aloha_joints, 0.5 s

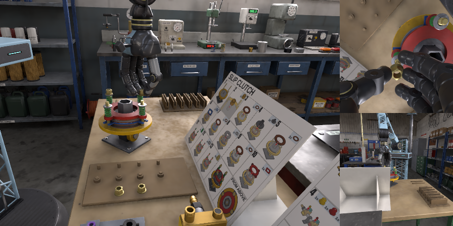R joints 17 39 35 103 -30 47 -126, 712 103 1064, 0 0 -100, -93 37 0, 14, tips 0 -19 176, 30 11 177, 0 19 179, -30 9 177. Torso joints 623. Base. Camera 991 -570 1308, -24 88 -41, 96 28 4
[0.295, 0.683, 0.610, 1.803, -0.517, 0.816, -2.193, 0.09, 0.000, -0.019, 0.176, 0.030, 0.011, 0.177, 0.000, 0.019, 0.179, -0.030, 0.009, 0.177, 0.623, 0.000, 0.000, 0.000]

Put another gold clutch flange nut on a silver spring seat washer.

[0.279, 0.713, 0.589, 1.813, -0.541, 0.779, -2.174, 0.00, 0.000, -0.013, 0.174, 0.030, 0.010, 0.177, 0.000, 0.008, 0.175, -0.030, 0.010, 0.177, 0.623, 0.000, 0.000, 0.000]
